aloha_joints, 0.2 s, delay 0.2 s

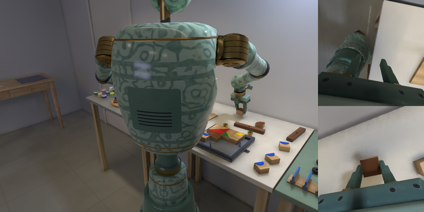R joints 69 32 -98 49 88 -63 -98, 583 -368 54, 21 -17 -96, -61 -79 1, 43. L joints 57 37 -98 123 79 -99 -5, 273 125 86, 1 1 -100, 81 -58 1, 49. Torso joints 451. Base. Camera -774 -186 628, 89 25 -38, 25 -97 -4
[0.988, 0.648, -1.706, 2.140, 1.382, -1.732, -0.083, 0.44, 1.196, 0.565, -1.702, 0.854, 1.529, -1.097, -1.707, 0.39, 0.451, 0.000, 0.000, 0.000]

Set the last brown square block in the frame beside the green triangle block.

[0.988, 0.648, -1.706, 2.141, 1.381, -1.733, -0.081, 0.45, 1.254, 0.735, -1.736, 1.226, 1.461, -1.200, -1.468, 0.30, 0.451, 0.000, 0.000, 0.000]
